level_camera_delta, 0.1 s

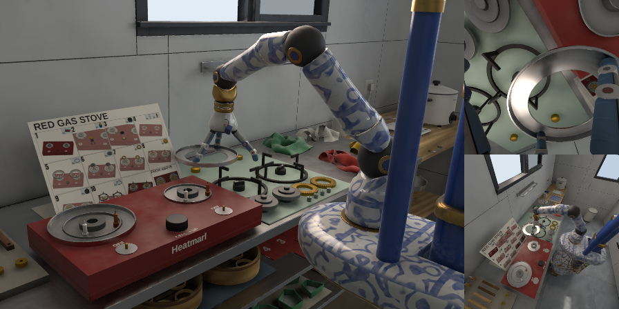R -18 451 1345, -2 100 0, -94 -2 33, 142, tips 0 -109 127, 88 48 138, -87 49 138. Base. Camera 576, 1 31 95, 100 -4 0

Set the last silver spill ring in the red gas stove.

R487490447500481501500t500500500i522504474m478504474 B500500500
